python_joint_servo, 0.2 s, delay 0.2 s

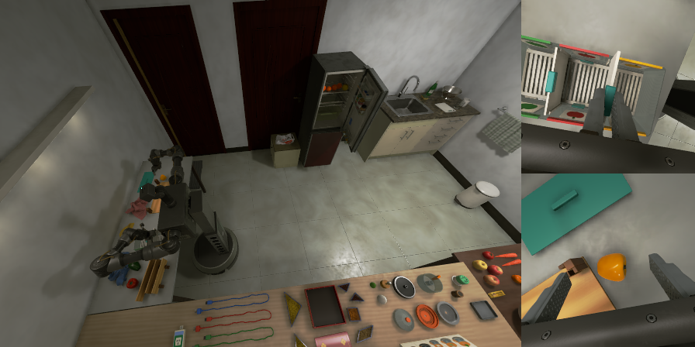R joints 106 93 -112 91 -64 -9 -69, 410 -712 158, 34 -16 -93, -43 -90 0, 100. L joints 99 14 -108 133 -55 -14 -62, 352 23 161, 2 -34 -94, -100 -6 0, 10. Torso joints 770. Base. Camera -473 749 1702, -11 -60 -79, -98 21 -3
right.servo_j([1.852, 1.620, -1.947, 1.580, -1.119, -0.161, -1.196])
right.gripper.move(0.100)
left.servo_j([1.729, 0.238, -1.889, 2.318, -0.953, -0.241, -1.085])
left.gripper.move(0.010)
torso.move(0.770)
base.move(0.000, 0.000, 0.000)

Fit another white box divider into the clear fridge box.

left.servo_j([1.702, 0.239, -1.901, 2.314, -0.949, -0.274, -1.103])
left.gripper.move(0.000)
